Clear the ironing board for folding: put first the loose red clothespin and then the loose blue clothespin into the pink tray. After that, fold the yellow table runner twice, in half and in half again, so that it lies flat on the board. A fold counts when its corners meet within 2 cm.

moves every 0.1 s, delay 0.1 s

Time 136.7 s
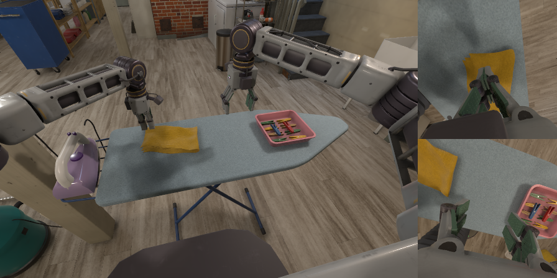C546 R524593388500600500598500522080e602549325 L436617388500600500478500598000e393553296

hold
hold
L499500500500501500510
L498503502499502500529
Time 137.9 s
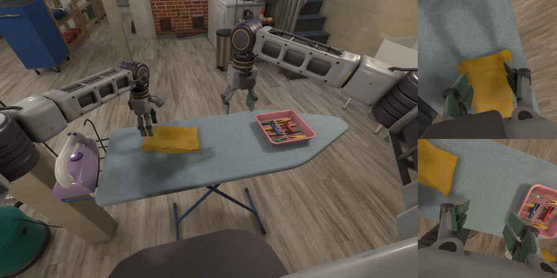C546 R524593388500600500598500522080e602549325 L435624394500600492496508600088e404557301

L498508505498506500500
L498509504498505500514
L498512502498504500500
L499516500
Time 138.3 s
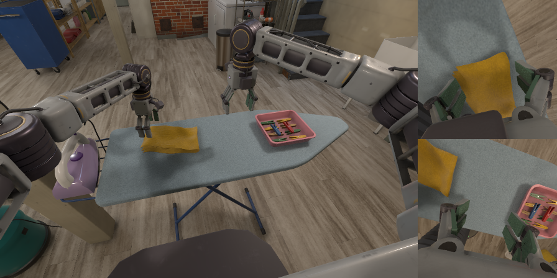C546 R524593388500600500598500522080e602549325 L435628396500599489503511599110e411559303

L499518499
L499515498
L500510497
L500507496
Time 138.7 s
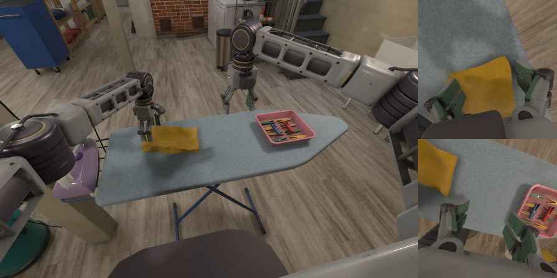C546 R524593388500600500598500522080e602549325 L435635397500599488504512599110e416563304

L501503495501499500500
L502500493501498500500
L504499490500497500500
L505498488500496500500
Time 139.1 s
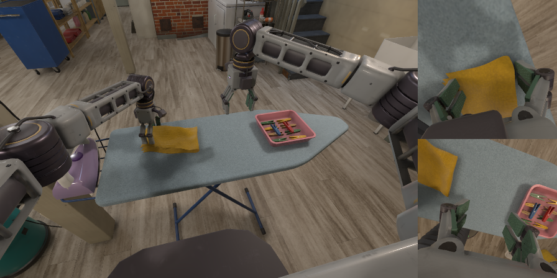C546 R524593388500600500598500522080e602549325 L436637396500599489502511599110e414564304

L505498488499496500500
L505498489499496500500
L506498489500496500500
L505499489500496499500
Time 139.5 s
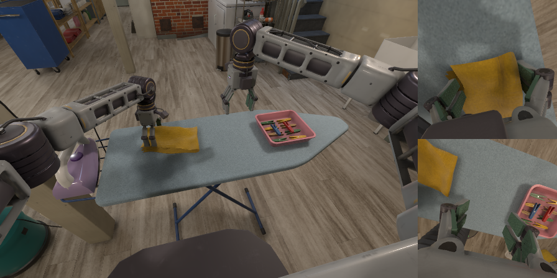C546 R524593388500600500598500522080e602549325 L438637392500599489495511599110e409563302

L503498491500497499500
R499498499 L502498494
L501495498500499500500
L500491501
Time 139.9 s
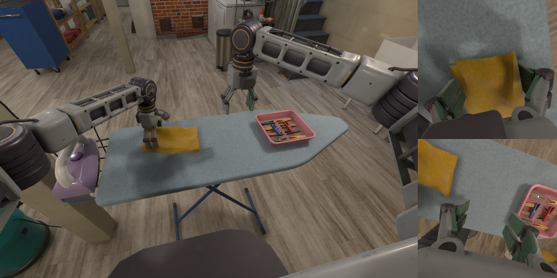C546 R524593388500600500597500522080e602549325 L440637389501599489492511599109e405563301

L500485502
L500481500500500500489
L501478496501501500500
L502478493502501500471
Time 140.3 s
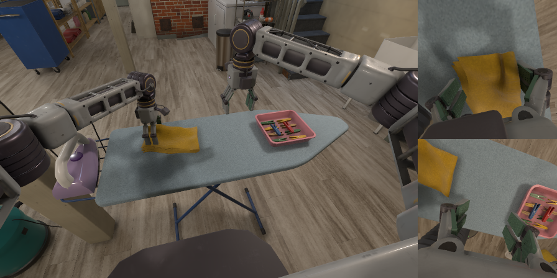C546 R524593388500600500597500522080e602549325 L440631390501599489491511599103e405561301

L504479489504501500500
L506481487505501500469e484489495
Re496497502 L506481486505502500500
L506482486504502500479
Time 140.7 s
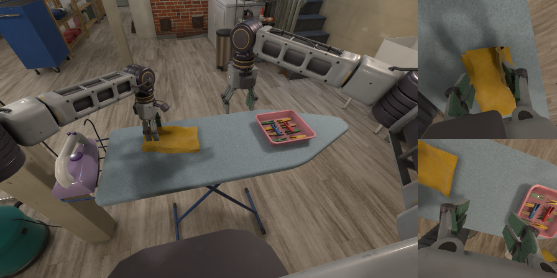C546 R524593388500600500598500522080e602549325 L442622386500600495493505600063e398556299

L505484489503501500500
L504490491502501500500
L502494495
L501497498501500499500
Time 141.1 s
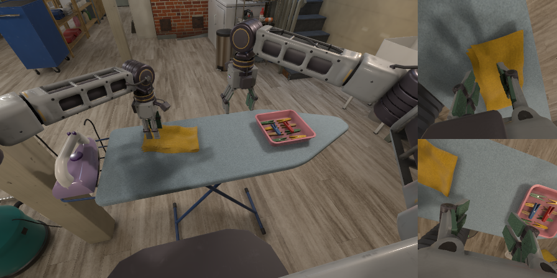C546 R524593388500600500598500522080e602548325 L444617382499600500495500600050e392552296

hold
L499499498500500500500
hold
hold
hold
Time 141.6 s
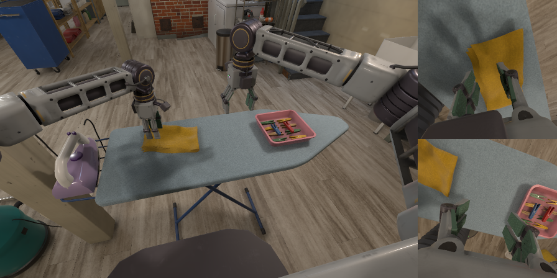C546 R524593388500600500598500522080e602548325 L444617382500600500495500600050e391552296

L500503501500500500508
L500509503501501500525
L501517505501502500500
L501521506502502500511
